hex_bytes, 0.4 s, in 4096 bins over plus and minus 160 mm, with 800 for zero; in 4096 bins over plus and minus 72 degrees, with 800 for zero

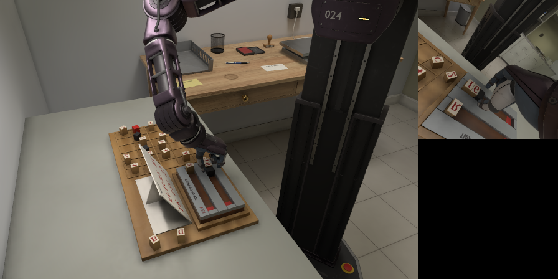R 9 521 647, 0 100 0, 93 0 37, 17, tips 13 18 104, 13 61 106, 5 36 58, -8 35 51, -18 34 46. Base. Camera 591, 0 56 83, 100 0 0

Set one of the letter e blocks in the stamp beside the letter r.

B3A8417688027FE826CDE8008008007F47F28008007FF81B8017F282C7FF7FC81D800800800
